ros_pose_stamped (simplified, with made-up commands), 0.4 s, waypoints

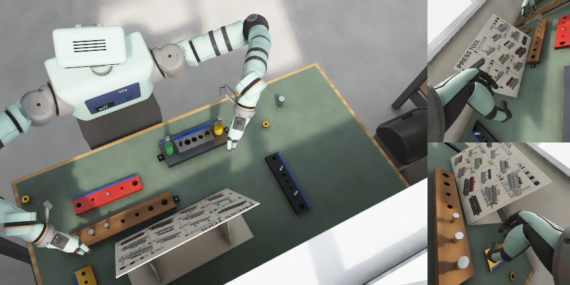R 548 -261 108, 6 12 -99, 77 62 12, 14, tips 14 20 90, 15 57 90, 5 37 62. L 460 279 201, -3 -8 -100, -80 60 -3, 19, tips 13 -17 90, 14 -61 91, 5 -37 63. Base. Camera 882 -33 1229, -39 23 -89, 44 90 4
right_pose: {position: {x: 0.5480, y: -0.2614, z: 0.1076}, orientation: {x: 0.429, y: 0.900, z: 0.069, w: 0.002}}
right_gripper: {position: 0.0141}
right_thumb: {thumb_x: 0.0136, thumb_y: 0.0198, thumb_z: 0.0901}
right_index: {index_x: 0.0147, index_y: 0.0565, index_z: 0.0901}
right_middle: {middle_x: 0.0051, middle_y: 0.0366, middle_z: 0.0617}
left_pose: {position: {x: 0.4596, y: 0.2793, z: 0.2013}, orientation: {x: 0.444, y: -0.895, z: 0.031, w: 0.032}}
left_gripper: {position: 0.0195}
left_thumb: {thumb_x: 0.0133, thumb_y: -0.0169, thumb_z: 0.0903}
left_index: {index_x: 0.0137, index_y: -0.0612, index_z: 0.0915}
left_middle: {middle_x: 0.0053, middle_y: -0.0368, middle_z: 0.0627}
base: {forward: 0.0000, left: 0.0000, turn_left: 0.000}

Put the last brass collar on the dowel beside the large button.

right_pose: {position: {x: 0.6264, y: -0.3391, z: 0.0693}, orientation: {x: 0.507, y: 0.861, z: 0.026, w: 0.005}}
right_gripper: {position: 0.0194}
right_thumb: {thumb_x: 0.0134, thumb_y: 0.0165, thumb_z: 0.0910}
right_index: {index_x: 0.0134, index_y: 0.0618, index_z: 0.0915}
left_pose: {position: {x: 0.4598, y: 0.2794, z: 0.2011}, orientation: {x: 0.443, y: -0.895, z: 0.031, w: 0.033}}
left_gripper: {position: 0.0193}
left_thumb: {thumb_x: 0.0132, thumb_y: -0.0169, thumb_z: 0.0903}
left_index: {index_x: 0.0136, index_y: -0.0617, index_z: 0.0915}
left_middle: {middle_x: 0.0053, middle_y: -0.0368, middle_z: 0.0628}
base: {forward: -0.0001, left: -0.0001, turn_left: 0.000}
